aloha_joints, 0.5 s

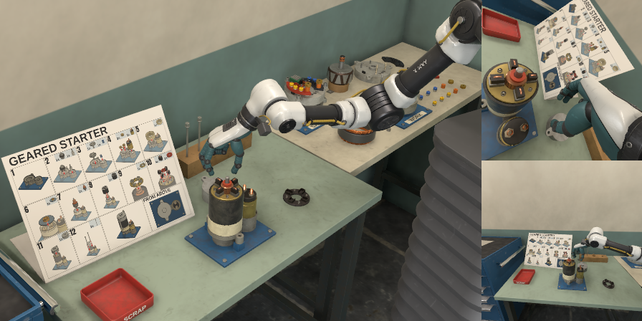R joints 12 29 92 12 -70 29, 496 -447 148, 0 0 -100, 89 -45 0, 43, tips 15 19 124, 24 76 126, 6 78 126, -10 40 66, -21 39 59. Torso joints 449. Base. Camera 1197 760 1107, -44 -71 -56, -86 50 5
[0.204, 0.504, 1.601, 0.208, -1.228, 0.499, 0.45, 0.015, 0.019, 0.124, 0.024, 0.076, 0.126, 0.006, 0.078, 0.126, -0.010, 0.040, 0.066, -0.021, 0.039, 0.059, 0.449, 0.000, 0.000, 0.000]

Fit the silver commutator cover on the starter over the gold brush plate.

[0.130, 0.607, 1.402, 0.341, -0.963, 0.440, 0.33, 0.015, 0.024, 0.123, 0.024, 0.070, 0.125, 0.006, 0.072, 0.125, -0.010, 0.040, 0.064, -0.021, 0.039, 0.057, 0.449, 0.000, 0.000, 0.000]
